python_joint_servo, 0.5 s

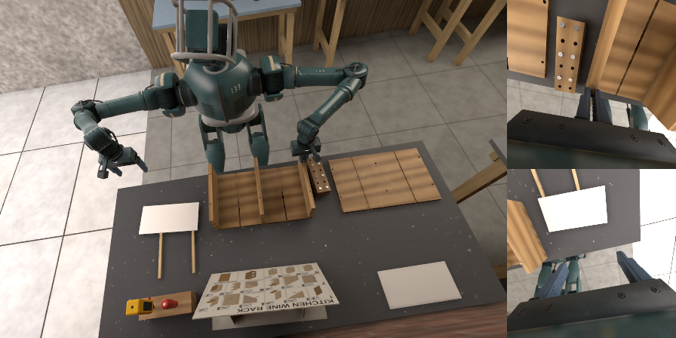R joints 123 78 -96 112 -72 111 38, 354 -374 278, 0 1 -100, -1 -100 -1, 89. L joints 116 73 -114 127 -84 86 53, 349 293 147, 1 0 -100, 1 -100 0, 6. Torso joints 353. Base. Camera 888 85 1105, -49 -1 -87, 14 99 -8
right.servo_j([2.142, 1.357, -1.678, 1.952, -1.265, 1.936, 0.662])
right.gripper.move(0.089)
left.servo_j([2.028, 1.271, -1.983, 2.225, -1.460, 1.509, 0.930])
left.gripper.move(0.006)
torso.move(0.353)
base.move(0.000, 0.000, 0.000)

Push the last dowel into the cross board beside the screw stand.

right.servo_j([2.143, 1.356, -1.677, 1.950, -1.264, 1.938, 0.661])
left.servo_j([2.030, 1.263, -1.974, 2.217, -1.441, 1.524, 0.929])
left.gripper.move(0.021)
